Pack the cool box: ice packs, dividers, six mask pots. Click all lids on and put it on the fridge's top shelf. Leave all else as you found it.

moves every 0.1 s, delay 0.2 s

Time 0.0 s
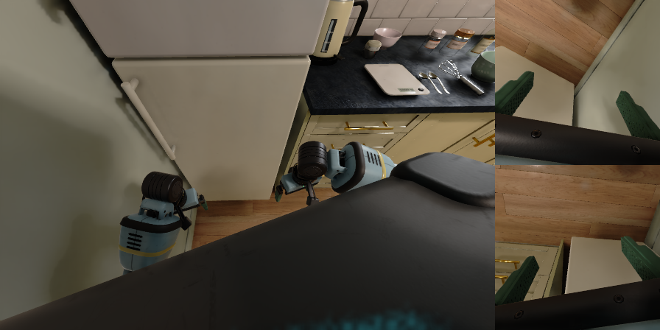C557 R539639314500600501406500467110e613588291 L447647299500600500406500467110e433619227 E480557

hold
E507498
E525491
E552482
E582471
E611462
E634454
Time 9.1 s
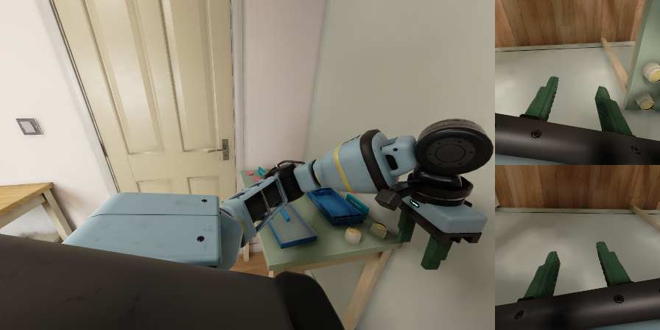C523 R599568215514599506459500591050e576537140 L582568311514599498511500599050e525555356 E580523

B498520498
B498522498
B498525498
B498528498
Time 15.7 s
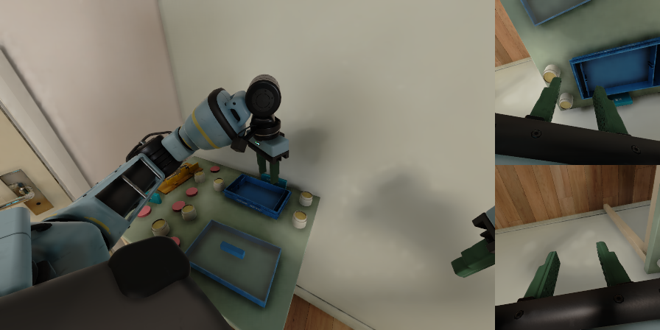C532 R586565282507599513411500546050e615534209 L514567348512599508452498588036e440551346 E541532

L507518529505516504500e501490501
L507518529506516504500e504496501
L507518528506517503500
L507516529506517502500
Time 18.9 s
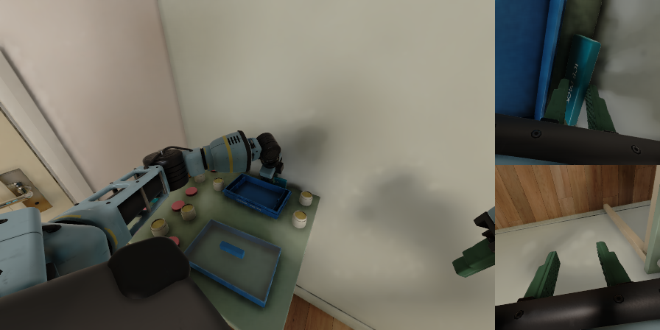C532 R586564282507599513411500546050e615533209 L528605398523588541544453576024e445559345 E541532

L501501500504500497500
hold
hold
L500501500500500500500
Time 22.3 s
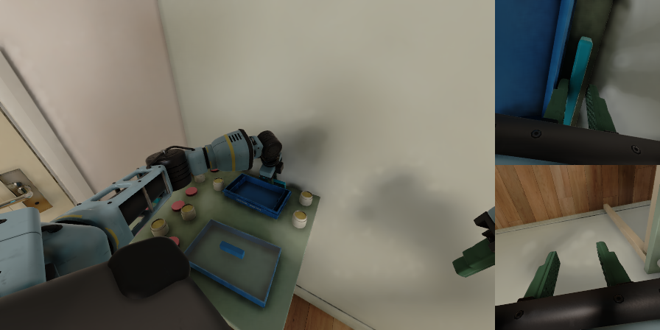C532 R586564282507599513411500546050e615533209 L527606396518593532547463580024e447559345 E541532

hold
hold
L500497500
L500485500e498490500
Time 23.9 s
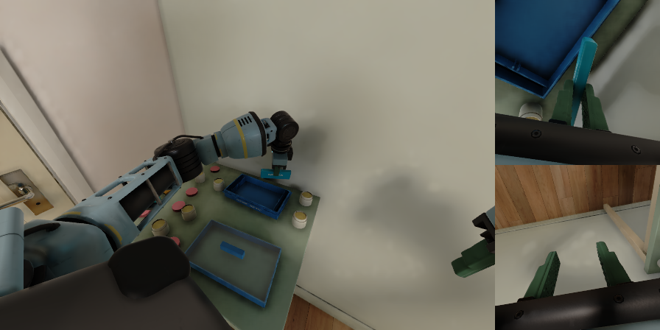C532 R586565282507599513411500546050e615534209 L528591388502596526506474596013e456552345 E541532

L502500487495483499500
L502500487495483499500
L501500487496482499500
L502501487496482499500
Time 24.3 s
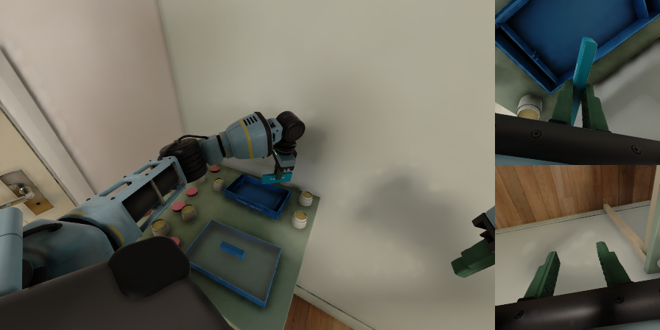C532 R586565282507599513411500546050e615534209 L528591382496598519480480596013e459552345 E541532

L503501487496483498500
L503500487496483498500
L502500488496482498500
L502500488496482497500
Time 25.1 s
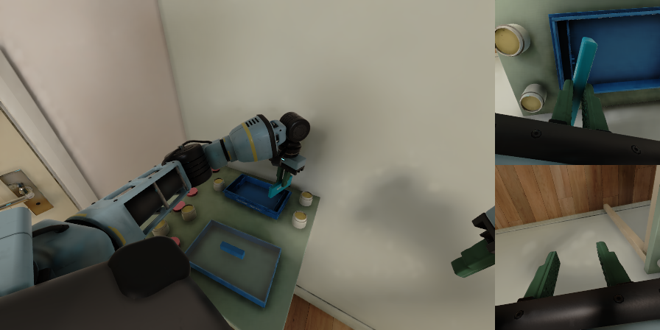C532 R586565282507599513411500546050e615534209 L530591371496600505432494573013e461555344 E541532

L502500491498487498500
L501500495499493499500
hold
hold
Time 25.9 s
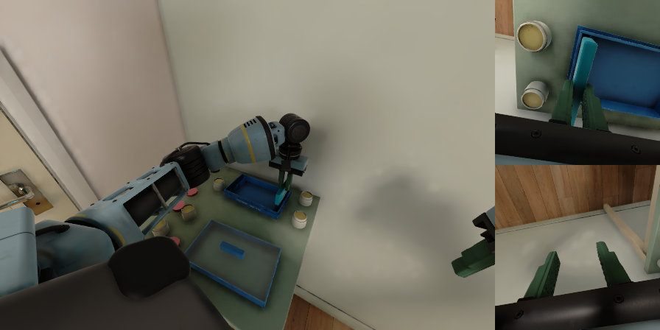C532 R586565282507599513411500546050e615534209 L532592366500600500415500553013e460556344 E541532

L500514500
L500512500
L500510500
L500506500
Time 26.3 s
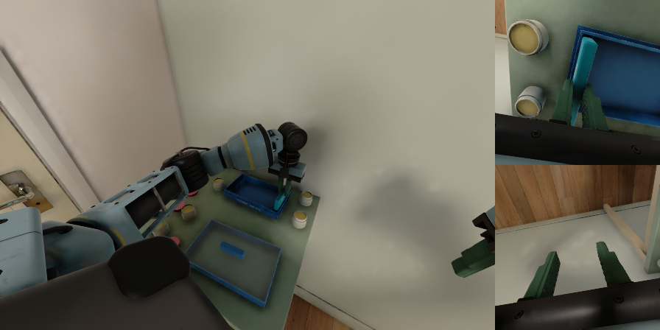C532 R586565282507599513411500546050e615534209 L531598366500600500415500553013e459560344 E541532

hold
L500500500
hold
L500501500
L500509500
L500517500
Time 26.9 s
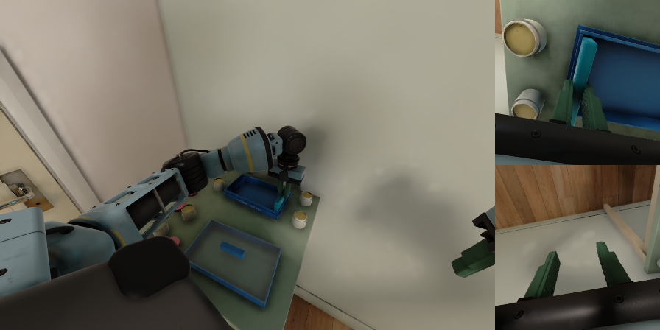C532 R586565282507599513411500546050e615534209 L532601366501600500415500553013e458561344 E541532

L500513500
L501505500500500500510
L500501500
L500501499
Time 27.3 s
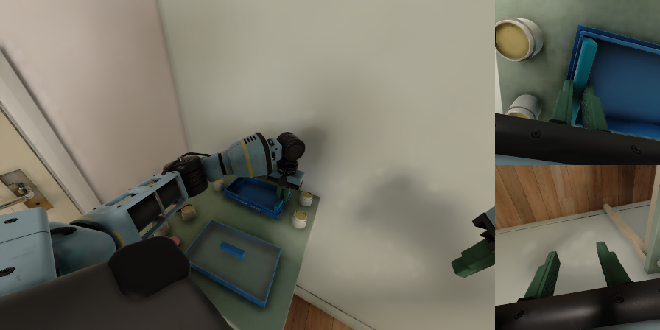C532 R586565282507599513411500546050e615534209 L532606366501600500415500553014e458563343 E541532

hold
L500499500
L500493500
L498486500
L491483501500503500500
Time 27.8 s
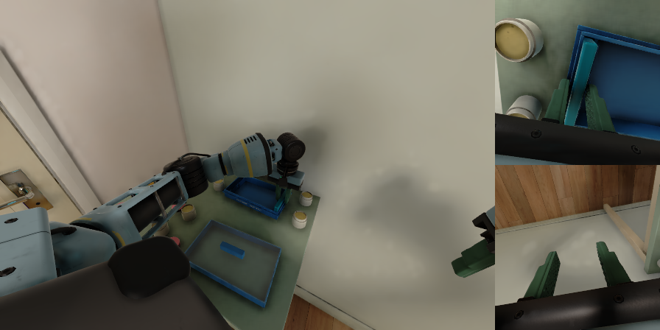C532 R586565282507599513411500546050e615534209 L532606366500600500415500553023e458563343 E541532

L480484502500506500500
L464490503500510500500
L451496504500513500509e451497503
L446500504500515500500e448495501
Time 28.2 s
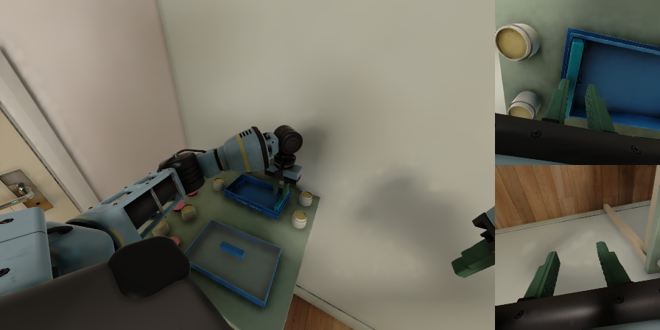C532 R586565282507599513411500546050e615534209 L527599366500600500418500557023e454561344 E541532

L446500504500516500500
L447500504500516500500
L447499504500515500500
L446500504500515501500
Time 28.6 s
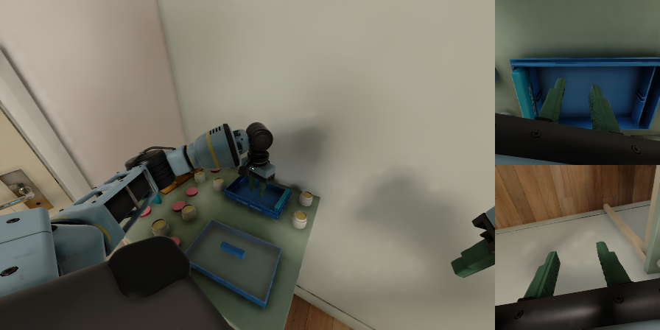C532 R586565282507599513411500546050e615534209 L505599368501600500432500574032e432560345 E541532

L446500504500516501500
L447500504500516500500
L447500504499515500500
L447500504499515501500
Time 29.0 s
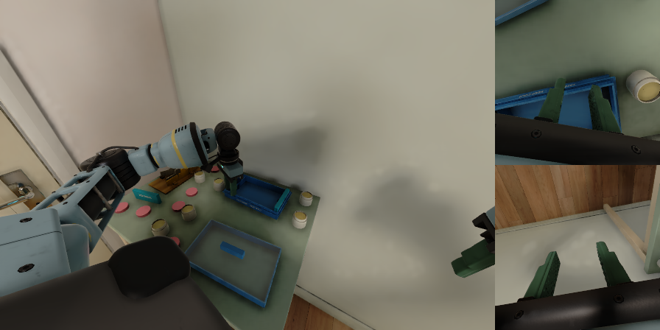C532 R586565282507599513411500546050e615534209 L481599370501600501452500588032e411557339 E541532

L447499504500516501500
L447500504500516500500
L447500504500515500500
L447500504500515501500
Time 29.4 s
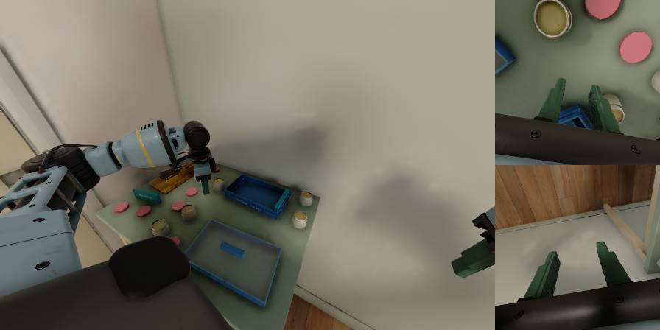C532 R586565282507599513411500546050e615534209 L458599372501600500474500596032e393550329 E541532

L447499504500516501500
L447499505500516500500e479486475
L446500505500515500500
L446500504500516500500
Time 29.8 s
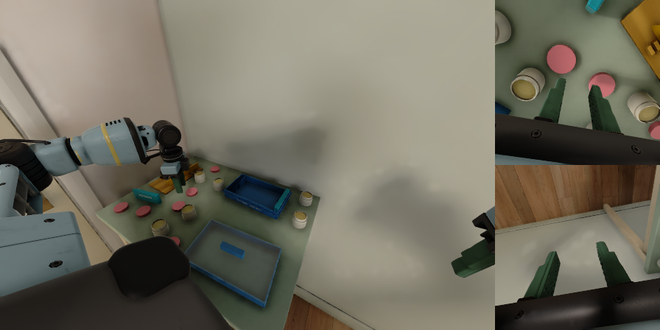C532 R586565282507599513411500546050e615534209 L434599373500600500497500600032e380542318 E541532

L448500504500516501500
L453500504500514501500
L461500503500511500500
L478500501500507500500
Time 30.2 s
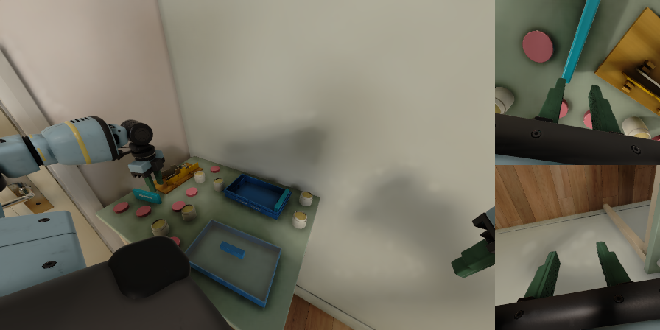C532 R586565282507599513411500546050e615534209 L411599375501600500520500598032e374537308 E541532

L493499501
hold
L501500500
L501502499
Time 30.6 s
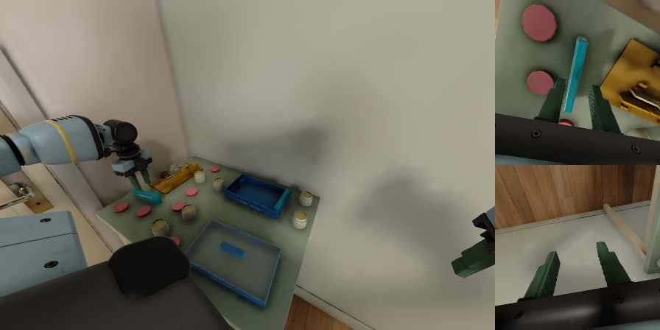C532 R586565282507599513411500546050e615534209 L400599376501600500531500595032e372535305 E541532

L500509497500498501500
L501517495
L501519496501498500500
L500517499
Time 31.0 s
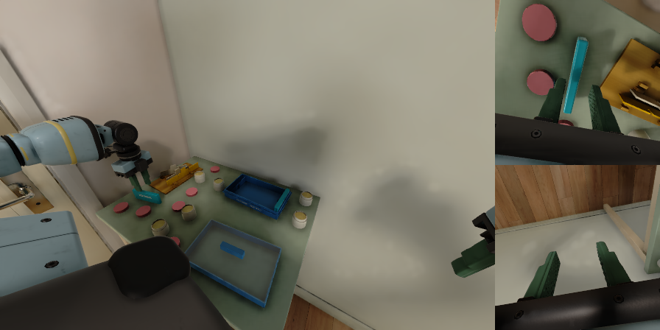C532 R586565282507599513411500546050e615534209 L400600376500600500530500595032e372535305 E541532

L500510500500500500500
hold
L500500500
L500500500500500500468
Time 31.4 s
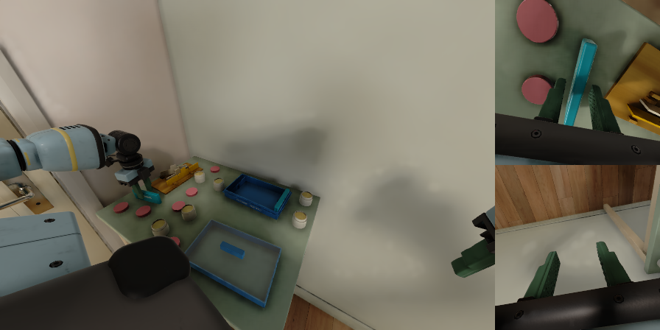C532 R586565282507599513411500546050e615534209 L400607375500600501528500596032e372535305 E541532

hold
L500500500
hold
L500497500
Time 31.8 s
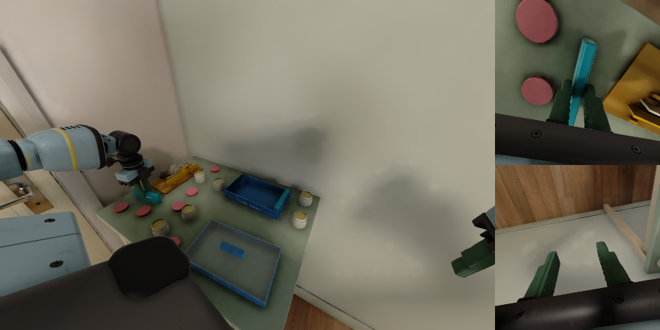C532 R586565282507599513411500546050e615534209 L400607375500600500529500596014e372535305 E541532

L500485500
L502471500500499500500
L508462502500496500500e500503501
L516462503500492500500
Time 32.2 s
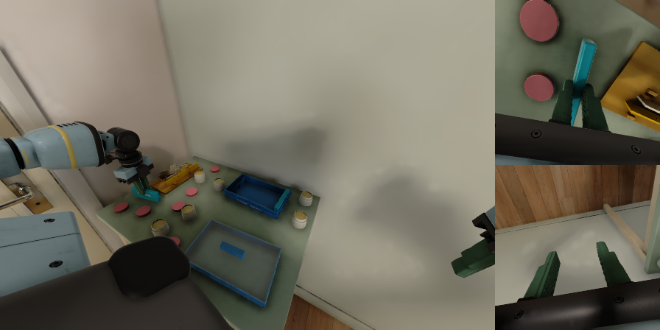C532 R586565282507599513411500546050e615534209 L400603375500600500528500596013e372535304 E541532

L526477506500487500500
L534494508500484500500
L537501508500482500500
L537501508500481500500
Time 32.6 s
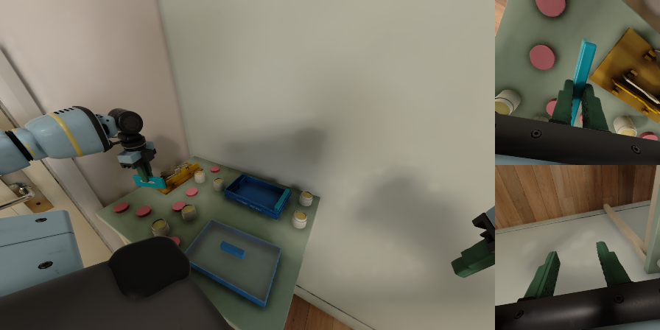C532 R586565282507599513411500546050e615534209 L409590377500600500514500599013e373536307 E541532

L537501508500481500500
L537501508500482499500
L537501508501482499500
L537501508501481500500
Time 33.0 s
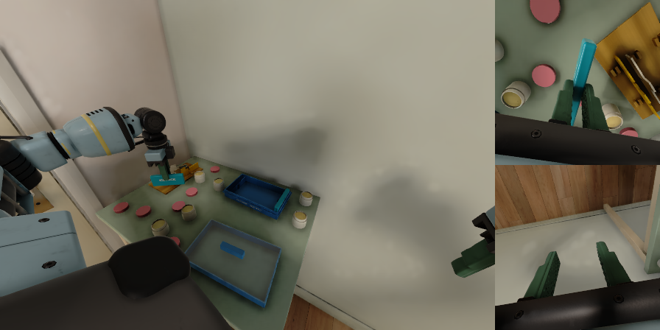C532 R586565282507599513411500546050e615534209 L425591380499600500485500599013e379541316 E541532

L537501508500481500500
L537501508500482500500
L537500508500482500500
L536501508500481499500
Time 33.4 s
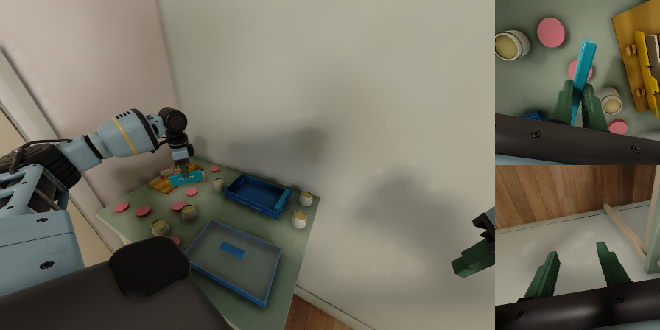C532 R586565282507599513411500546050e615534209 L442591384500600500458500591013e389547326 E541532

L536501508501481499500
L537500508501482500500e530507517
L537501509500482500500
L536501508500482500500
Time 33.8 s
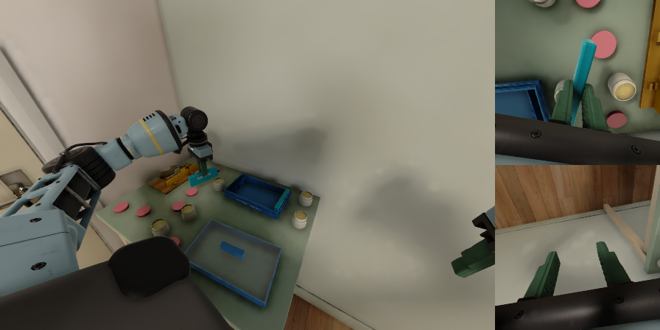C532 R586565282507599513411500546050e615534209 L458591387500600500435500576013e401553334 E541532

L532501507500484500500
L526500506501487500500
L514500503501493500500
L504500500500498500500
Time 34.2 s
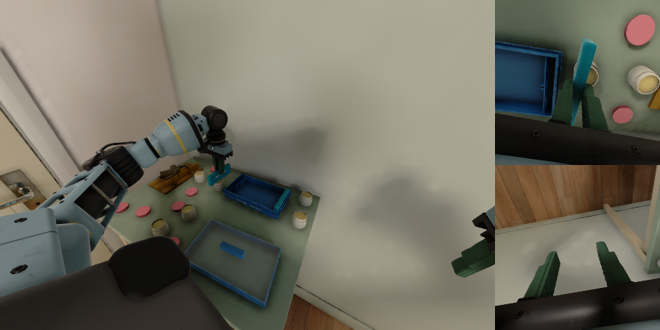C532 R586565282507599513411500546050e615533209 L473591390500600500418500557013e415556341 E541532

hold
L500500500
L502501501
L509503502
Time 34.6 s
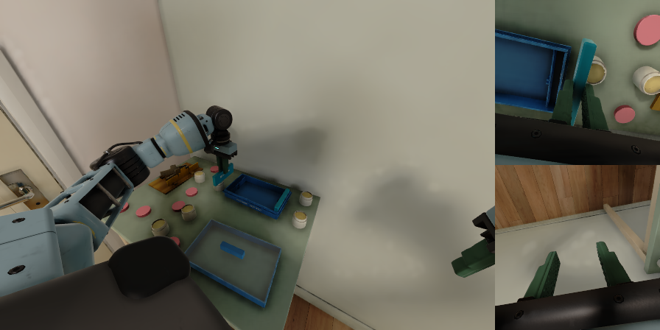C532 R586565282507599513411500546050e615533209 L475591391499600500415499553013e418556342 E541532

L517505503500500499500
L523507504
L523508505
L517510504
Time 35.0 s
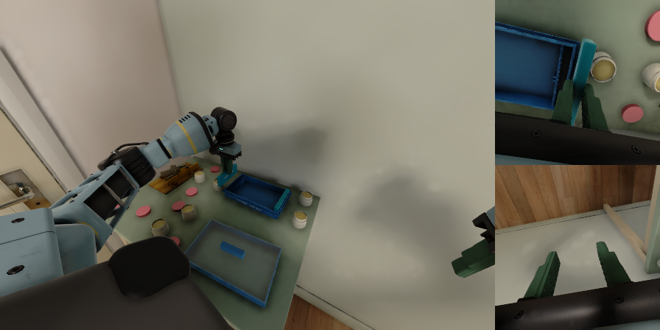C532 R586565282507599513411500546050e615534209 L480593392500600500415500553013e422557343 E541532

L510512502
L505514501
L501513500
L500508500499500499500
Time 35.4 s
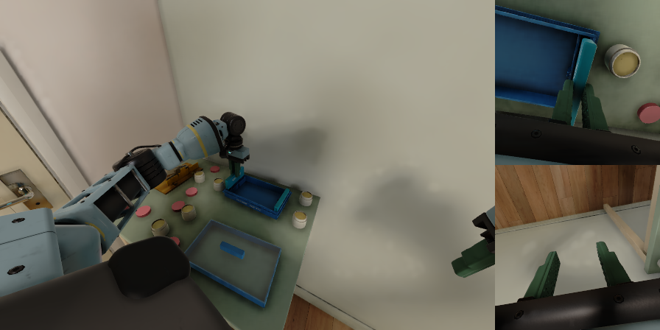C532 R586565282507599513411500546050e615533209 L487598393500600500415500553013e429559344 E541532

hold
hold
hold
L500509500
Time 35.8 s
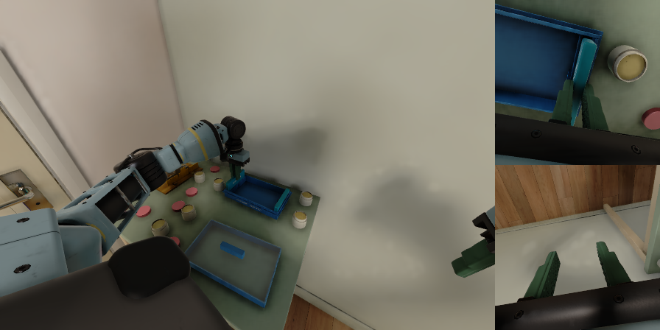C532 R586565282507599513411500546050e615534209 L487601393501600499415501553013e429561344 E541532

L500517500
L500514500
L500506500500500500510
hold
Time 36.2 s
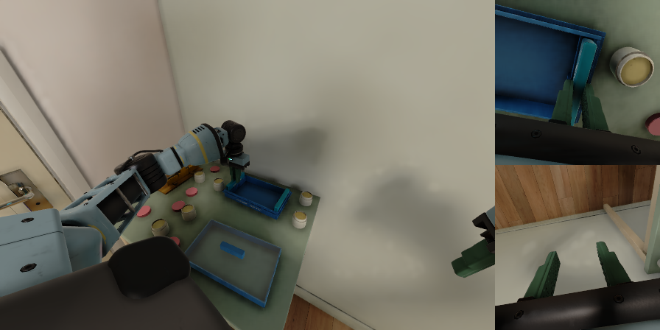C532 R586565282507599513411500546050e615534209 L487605393501600499415501553013e428562344 E541532

hold
hold
L499501500
L499495500
L498488500
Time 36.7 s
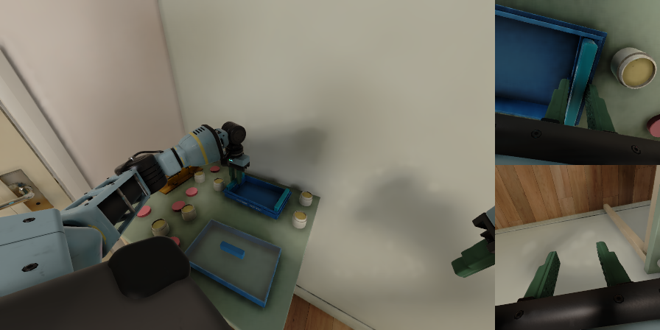C532 R586565282507599513411500546050e615534209 L487606393501600499415501553023e429563344 E541532

L493482502e495489501
L484482505500499500500
L470488510
L458496514500498501495
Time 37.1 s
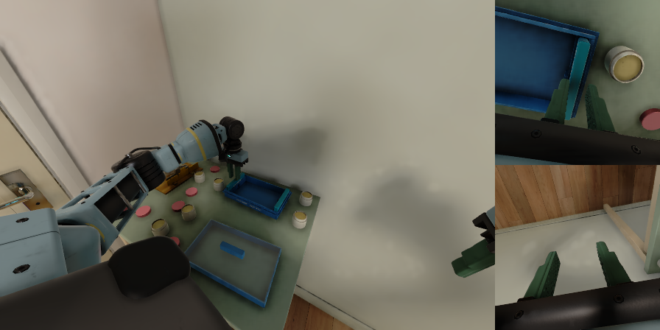C532 R586565282507599513411500546050e615534209 L485600394501600499415501553023e427560344 E541532

L453499516
L453499515500499500500
L453498515500498500500
L453498515
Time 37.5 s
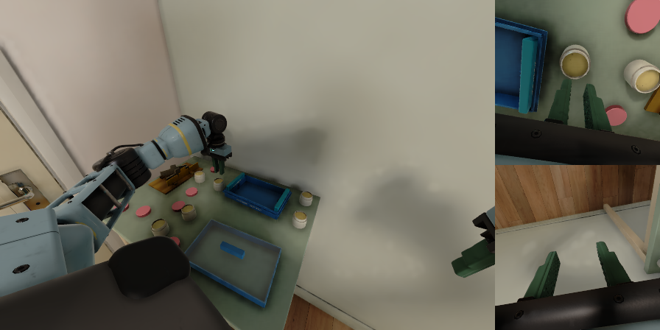C532 R586565282507599513411500546050e615534209 L467598400500600499414501551018e419558342 E541532

L453499516501498500500
L453499516
L453499515500499501500
L455498515500498501500
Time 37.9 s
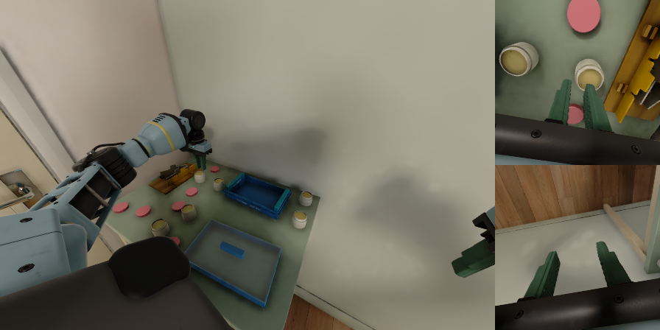C532 R586565282507599513411500546050e615534209 L446598407501600500413501549018e411556339 E541532

L460498513
L468499510
L482500506
hold
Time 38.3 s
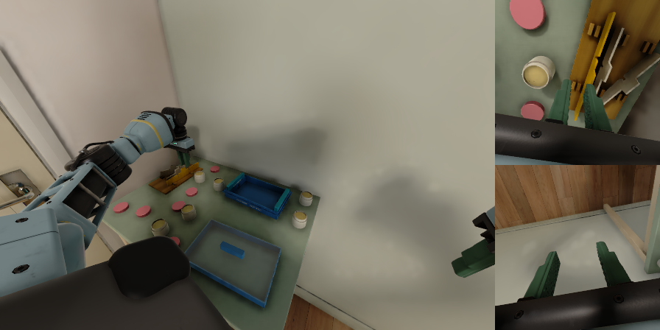C532 R586565282507599513411500546050e615534209 L427597413501600500412501547018e409554338 E541532

hold
L501500500500499500500
hold
L500501500500500500495
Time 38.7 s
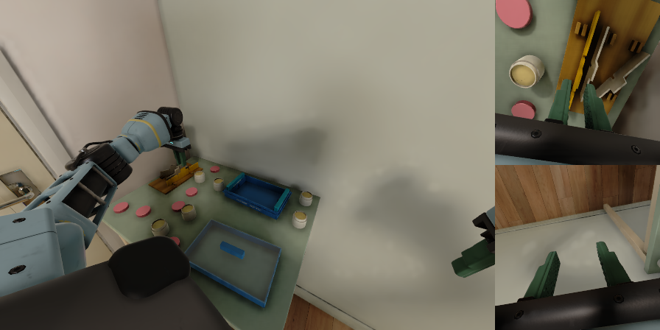C532 R586565282507599513411500546050e615534209 L425597414500600500412500547018e409553339 E541532

L502508504500503501500
L503517507500505501500
L503520505e506503502
L500518502
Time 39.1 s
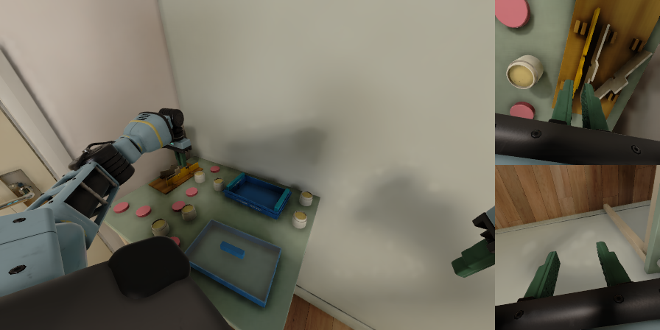C532 R586565282507599513411500546050e615534209 L425600415500600500413500549013e410554339 E541532

L499510500
hold
hold
L500500500500500500487
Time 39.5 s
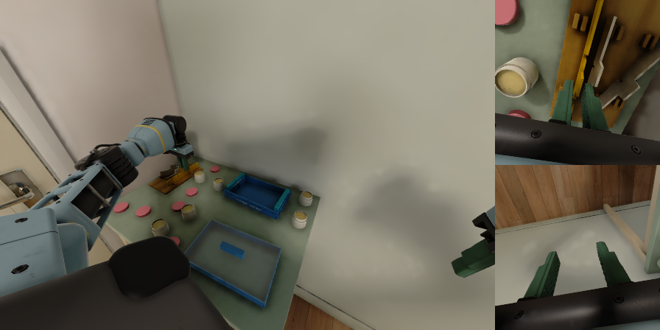C532 R586565282507599513411500546050e615534209 L426606416500600500414500550013e412555340 E541532

hold
hold
hold
L500498500
L500486500
